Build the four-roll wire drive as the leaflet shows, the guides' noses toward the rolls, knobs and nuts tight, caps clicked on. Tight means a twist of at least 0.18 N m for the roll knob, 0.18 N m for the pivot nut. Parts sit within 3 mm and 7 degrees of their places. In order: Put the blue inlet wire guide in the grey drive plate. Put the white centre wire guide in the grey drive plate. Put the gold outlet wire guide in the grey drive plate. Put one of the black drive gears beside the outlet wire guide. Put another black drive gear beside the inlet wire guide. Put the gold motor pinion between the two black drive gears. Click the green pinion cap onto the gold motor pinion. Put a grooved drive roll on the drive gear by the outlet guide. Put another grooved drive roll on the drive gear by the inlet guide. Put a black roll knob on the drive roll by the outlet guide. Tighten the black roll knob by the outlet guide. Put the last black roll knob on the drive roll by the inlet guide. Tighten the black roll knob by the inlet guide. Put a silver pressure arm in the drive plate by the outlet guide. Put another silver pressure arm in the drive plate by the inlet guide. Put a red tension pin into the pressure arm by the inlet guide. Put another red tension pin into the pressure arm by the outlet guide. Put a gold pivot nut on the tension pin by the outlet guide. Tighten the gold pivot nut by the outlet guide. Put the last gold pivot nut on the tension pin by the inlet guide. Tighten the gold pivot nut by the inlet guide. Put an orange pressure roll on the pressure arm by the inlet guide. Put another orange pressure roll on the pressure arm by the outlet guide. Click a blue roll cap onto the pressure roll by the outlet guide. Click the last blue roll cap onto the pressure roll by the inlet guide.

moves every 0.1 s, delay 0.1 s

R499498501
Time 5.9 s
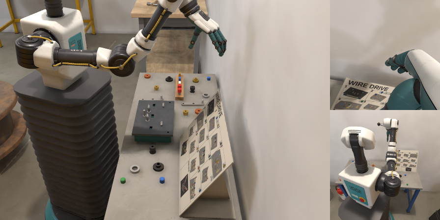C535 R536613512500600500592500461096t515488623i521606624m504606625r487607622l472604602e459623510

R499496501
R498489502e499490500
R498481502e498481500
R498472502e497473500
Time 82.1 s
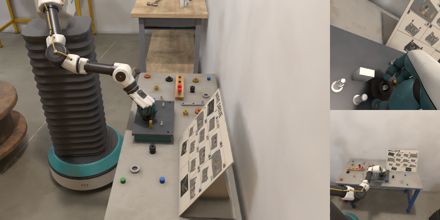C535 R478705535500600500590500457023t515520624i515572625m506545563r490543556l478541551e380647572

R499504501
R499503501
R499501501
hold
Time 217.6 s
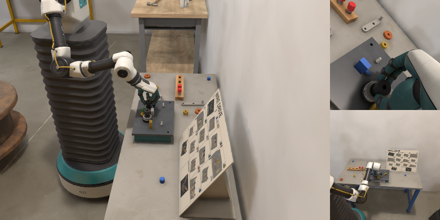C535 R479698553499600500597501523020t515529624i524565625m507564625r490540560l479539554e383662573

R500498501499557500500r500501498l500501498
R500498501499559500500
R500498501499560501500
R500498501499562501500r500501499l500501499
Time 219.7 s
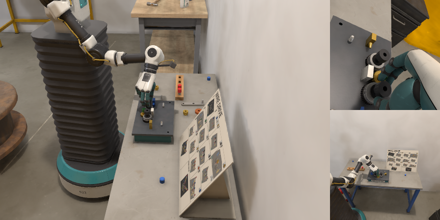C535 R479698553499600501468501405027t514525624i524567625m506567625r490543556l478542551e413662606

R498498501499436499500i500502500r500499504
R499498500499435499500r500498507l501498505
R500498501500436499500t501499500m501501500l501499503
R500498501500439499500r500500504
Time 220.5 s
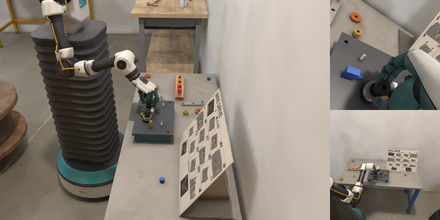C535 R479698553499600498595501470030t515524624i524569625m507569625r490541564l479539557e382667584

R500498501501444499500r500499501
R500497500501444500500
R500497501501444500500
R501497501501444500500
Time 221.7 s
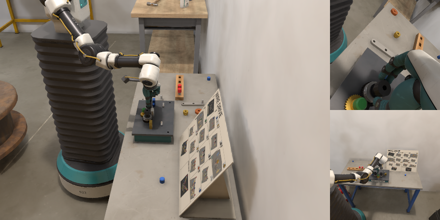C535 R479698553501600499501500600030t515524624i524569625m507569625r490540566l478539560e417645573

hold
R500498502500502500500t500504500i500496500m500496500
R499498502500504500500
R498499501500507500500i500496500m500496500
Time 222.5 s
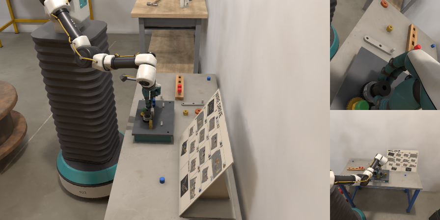C535 R479698553500600499522501598023t515527624i524566625m506565625r490540566l478539559e410649571

R498498502500556499500t502516495r500500497l501501497
R499498502500556499500t502516495i499490497m500491497r500500497
R500498502500557499500t503516495l501501498
R500498502500557499500i498490497r500500497l500500498
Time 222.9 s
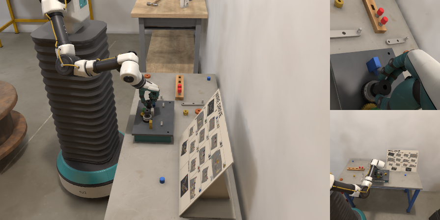C535 R479698553499600499577502564020t514530623i524565625m506565625r490540562l479539556e388658569

R500498502499556499500
R500498502499556499500t504517496r500501497l500500498
R500498502499558500500
R500498501499559500500
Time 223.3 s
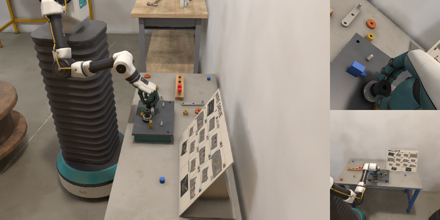C535 R479698553499600500600501492020t514529623i524565625m507564625r490540559l479540553e382667582

R500498501499560500500t504515495i499491498m499492497r500501499l500501499
R500498501499563500500t504514496i499492498m499493498r500501499
R501498501499565501500t503513496m500494498r500501499l500501499
R501498501499565501500t503512497i498493498m500495498r500501499l500501499
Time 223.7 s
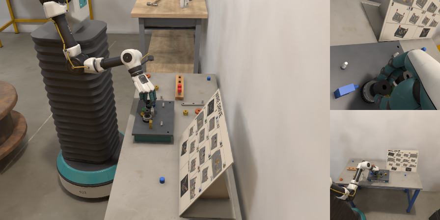C535 R479698553500600501554501416020t515529624i524565625m506564625r490541557l478541552e393670602

R501498501499565501500t502511497
R501498501499565501500i499494498m500496498r499501499
R500497501499550501500t503511497
R500497501499525501500
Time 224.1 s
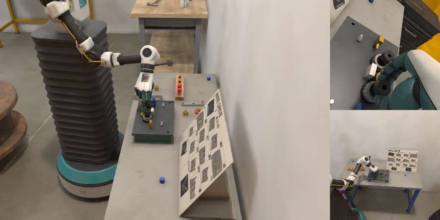C535 R479698553501600501468501405021t514528624i524564625m506564625r490542556l478542551e413662606

Rt504513496m500495498
Rt504514496i498493498m500494498
Rt504515496
Rt503511497i499495498m500496498
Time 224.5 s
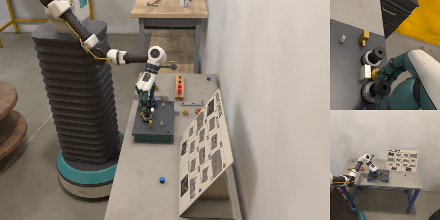C535 R479698553500600501448501415021t514529624i524564625m506564625r489543556l478542551e418659605

R500497500500498500500t501503499i500498499m500499499
R500497501500496500500t500499500i501501500m500502500
R500497501500493500500t500497500i500503500m500503500
R500498501500486500500i500503500m500503500
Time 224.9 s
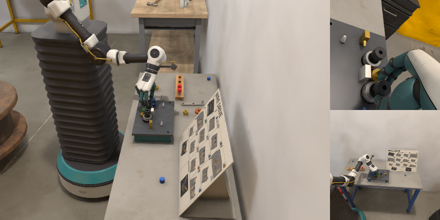C535 R479698553500600501450501414023t514527624i524565625m506565625r489543556l478542551e418659605

R499498501500467500500
R499499502500449500500m500502500r500499502l500499501
R498498502500438500500t500499500i500501500r501497503l501497503
R498498501500435499500m500501501r500498506l500499504
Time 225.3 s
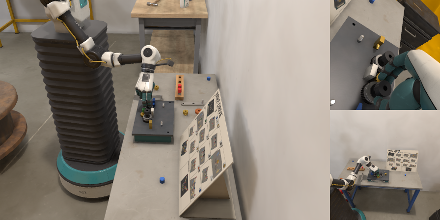C535 R479698553499600501489501401028t514525624i524568625m506568625r490542556l478542551e408665607

R499498500500435499500i500501501m500501501r500499504l501499503
R500498500500436499500l500501504
R500498501500439499500r500500502l501499504
R500498502500442499500r500500502l501499504
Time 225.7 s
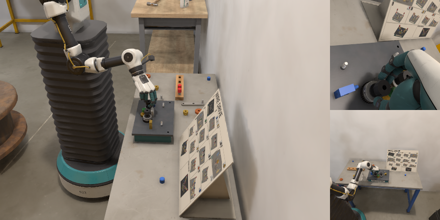C535 R479698553498600500570501429030t514525624i524569626m506569625r490540562l478540556e390670598

R500498502501444499500r500500502
R500498501501444500500r500500502
R500498501501444500500r500500502
R500498501502443500500
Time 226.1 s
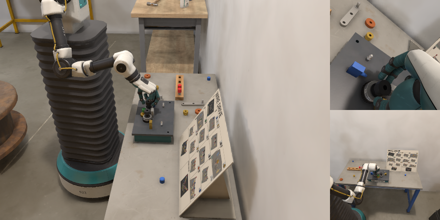C535 R479698553498600499600502500030t514525624i524569626m506569626r490540564l479539559e382665579

R500498501502444500500
R500497500502444500500
R500497500501444500500
R500497501501444500500
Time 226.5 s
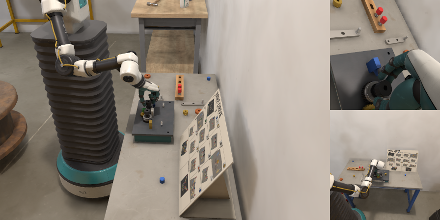C535 R479698553499600498571502570030t514525624i524569626m506569626r490540566l479539560e393656569

R500497502501445501500
R499496503501456501500
R499496503501477501500
hold
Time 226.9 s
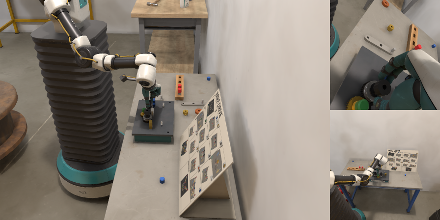C535 R479698553501600499508501600030t514525624i524569626m506569626r490540566l479539560e415647572

R497497501500499501500
hold
hold
R500499502500502500500t501504501i500494500m500495500
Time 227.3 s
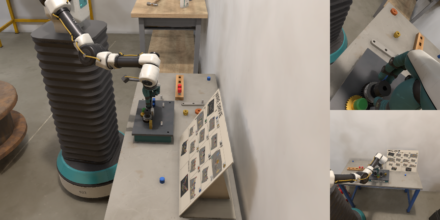C535 R479698553500600499501501600030t514525624i524569626m506569626r490540566l479539560e417645573

R500499502500504500500
R499499501500507500500m500495500
R499498501500512500500t500503499i499498499m500499499
R499499501499528500500t501507498i499497499m500498499r500501498l500501498
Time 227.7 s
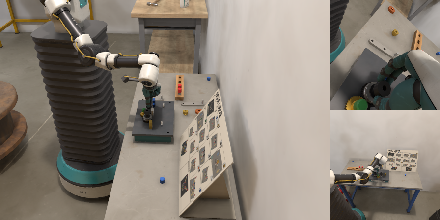C535 R479698553500600500506500600023t515526625i524565626m506565626r490540566l479539560e416646572

R498499501499544500500t501509497i499496498m500497498r500500497l501500497
R498498501500554500500t502511497i499494498m500496498r500500497l501500497
R498498501500556499500t503512497i499493498m500495498r500500497l501500497
R499498502500556499500t504515496i499491498m500493498r500500497
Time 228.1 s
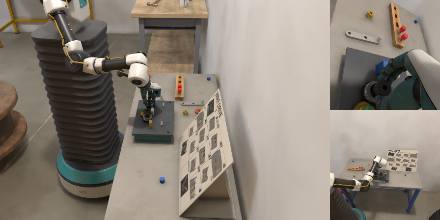C535 R479698553499600498547502588022t513528624i524564625m506565625r490540563l479539557e399654569

R499498502500556499500t504516495m500492497r500500497l500500498
R500498502500556499500i498491497r500501497l500500498
R499498502499557500500t504514496m500493497l500500498
R500498502499557500500t504513497i498492498m499494498r500501498l500501498
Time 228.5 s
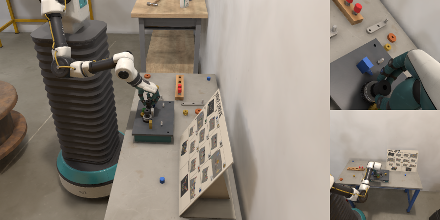C535 R479698553499600500598501521020t514529624i524564625m506564625r490540559l479539554e383662573

R500498502499557500500r500501498
R500498502499558500500l500501499
R500498501499561501500r499501499l500501499
R500498501499563501500t503511497i499492498m501495498r499501499
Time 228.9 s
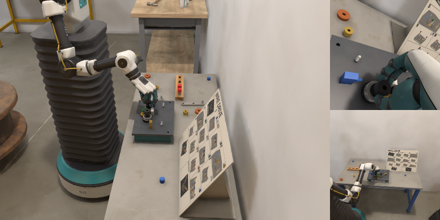C535 R479698553499600501589501454021t514529624i524565626m505564625r490541557l479540552e386670593

R500498502498564501500t503510497m501496498r500501499l500501499
R500498502498565501500t502509498i499493498r500501499
R500498502499565501500i499494498m500497499
R500498501500565501500
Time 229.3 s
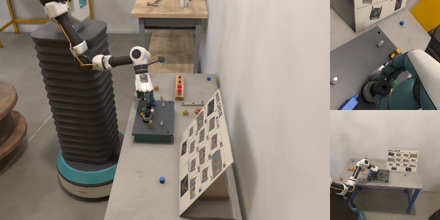C535 R479698553500600501512501401021t515528624i524564626m506564625r490543556l478542551e402668606

R500497501499550502500t503510497
R500497501499526502500
Rt504512497i499494498m500496498
R499497501i499493498m500495498
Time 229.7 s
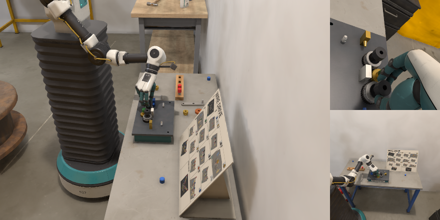C535 R479698553500600500448500414021t514528624i524564625m506564625r490543556l478542551e418659605

Rt504514496i499492498m500494498
Rt502511497i499494498m500496498
R500497501500498500500t500503500i499499500m500499500
R500497501500495500500t500499500i500502500m500502500
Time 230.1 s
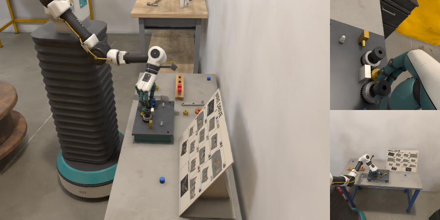C535 R479698553500600501447500415021t515528624i524564625m506564625r490543556l478542551e418659605

R499497502500493500500t500497500i500503500m500504500
R499498502500486500500i500503500
R500499502500467500500
R499499501500448500500i500502500m500501500r500499502l500499501
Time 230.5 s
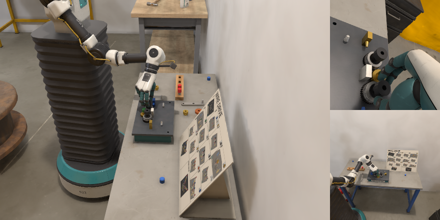C535 R479698553500600501457501410027t514525624i524567625m506567625r490543556l478542551e416660606

R498498501500438500500m500501500r500498506l501498505
R498498501500435499500r500499504l500499504
R499498500500435499500t501499500r500499506l500499502
R499498500500436499500r500499505l501498503
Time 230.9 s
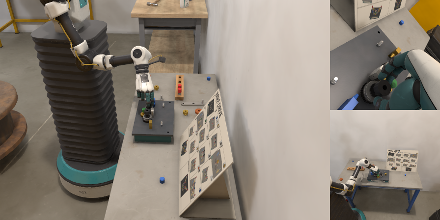C535 R479698553499600501522501403029t514525624i524569625m506569625r490541559l478540554e398669605

R500498501500439499500r500499505
R500498502501442499500r500500502
R500498502501443499500r500500501l500500501
R500498501501444499500l500501501
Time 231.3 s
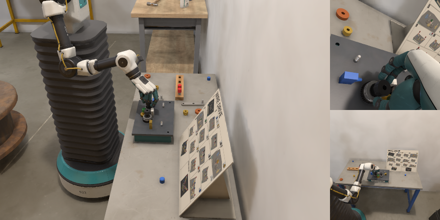C535 R479698553499600499593501463030t515524624i524569625m506569625r490540566l479538558e384669588

R500498501501444500500
R500497501501443500500l500501501
R500498501502444500500
R500498500502444500500
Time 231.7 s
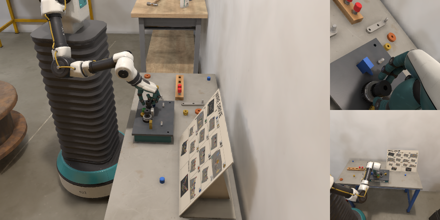C535 R479698553499600498592502539030t515524624i524569625m506569625r490540566l479539559e385660571

R500497500502444500500
R500497501501444500500
R500497502501445500500
R499497503501457501500
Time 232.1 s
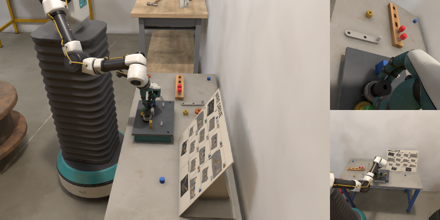C535 R479698553500600499548501588030t515524624i524569625m506569625r490540566l478539559e404652569

R499496503501476501500
hold
hold
hold
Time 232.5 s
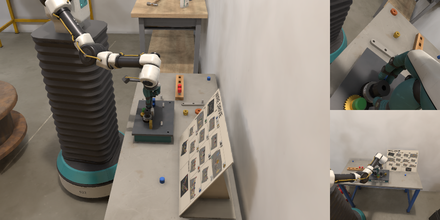C535 R479698553501600500501500600030t515524624i524569625m506569625r490540566l478539559e417645573

hold
hold
R499498502500502500500t500504500i500495500m500496500
R499498501500504500500
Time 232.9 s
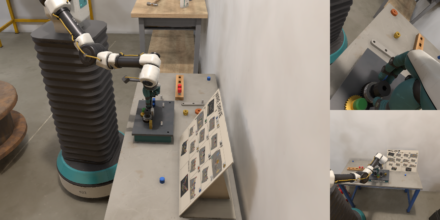C535 R479698553500600500501500600030t515524624i524569625m506569625r490540566l478539559e417645573

R498499501500507500500m500496500
R498499501500512500500i499500500m500501500
R499499501499528500500t501509498i499497499m500498499r500501498l501500499
R499499501499544500500t502516496i499493498m500495498r500500497l501500497
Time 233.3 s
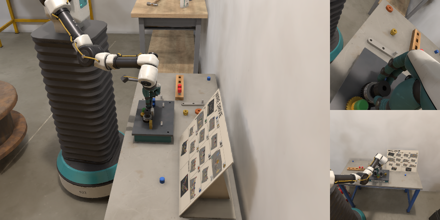C535 R479698553500600500510500599024t515526624i524565625m506565625r490540566l478539559e414647572

R498498501500554500500t503517495i499491497m499493497r500500497
R498498502500556499500t503518495i498489497m499491497r500500497l501500497
R499498502500556499500r500500497
R500498502500557499500r500500497l500500498
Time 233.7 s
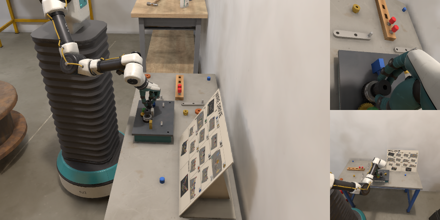C535 R479698553499600499570501571020t514529624i524564625m506565624r490540562l479539556e393656568

R500498502499557499500r500500497l500500498
R500498502499556499500
R500498502499557500500t504515496i499491497m500493498r500501497l500501498
R500498502499557500500t504514496m500494498
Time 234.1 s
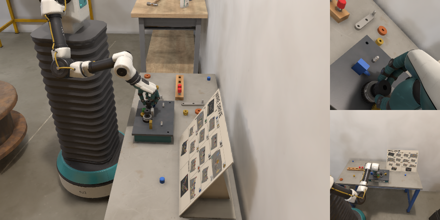C535 R479698553499600500600501502020t514529624i523564625m505564624r490540559l479539553e381665578

R500498502499556500500
R500498501499558500500t503513497i499492498r499501499l500501499
R500498501499562501500
R500498502499565501500r500501499l500501499
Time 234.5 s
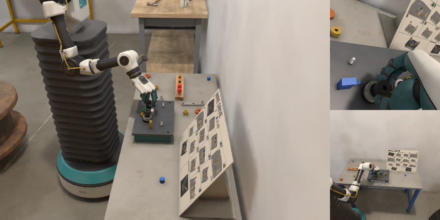C535 R479698553500600501572501431020t514529624i524564625m506564625r490541557l479541552e389670597

R500498502498565501500
R500498501499565502500t502511497m501495498r500502499
R500498501499565502500t502510497m501496499
R500497501499551501500i498493498
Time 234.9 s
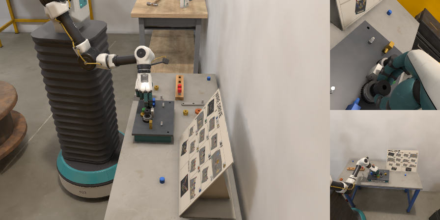C535 R479698553500600501491501400020t515529624i524565625m506564625r490542556l478542551e407665607

R500497502499528501500
hold
Rt503511497
Rt503508499i499495499m500497499
